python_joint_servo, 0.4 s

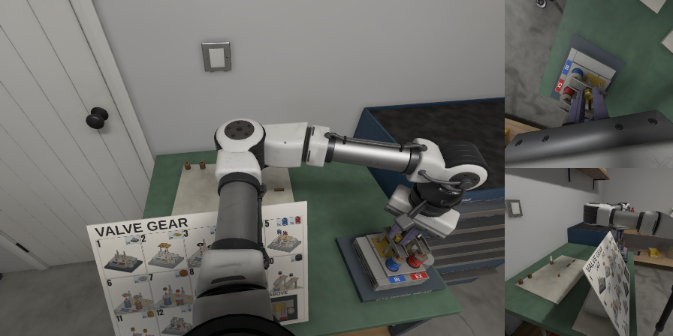R joints 0 94 86 113 -94 -92 116, 489 -382 156, 0 0 -100, 76 65 0, 15. Torso joints 679. Base. Camera 251 -11 654, 71 -10 -70, -13 -99 0
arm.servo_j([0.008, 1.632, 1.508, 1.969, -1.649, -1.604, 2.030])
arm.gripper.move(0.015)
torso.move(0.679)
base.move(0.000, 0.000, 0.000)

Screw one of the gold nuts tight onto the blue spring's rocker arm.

arm.servo_j([0.007, 1.632, 1.508, 1.970, -1.647, -1.604, 2.033])
arm.gripper.move(0.030)
